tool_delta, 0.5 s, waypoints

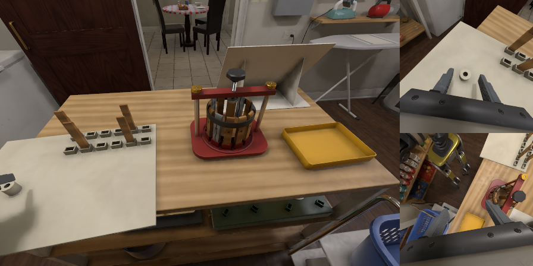R 255 26 282, -27 93 -26, -71 0 71, 84. L -519 382 211, -35 71 61, 87 1 49, 58. Base. Head 5 44. Camera 463, 0 70 72, 100 0 0

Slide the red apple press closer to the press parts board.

R407558557460538564464 L519571468485501515500 B500500500 E501500
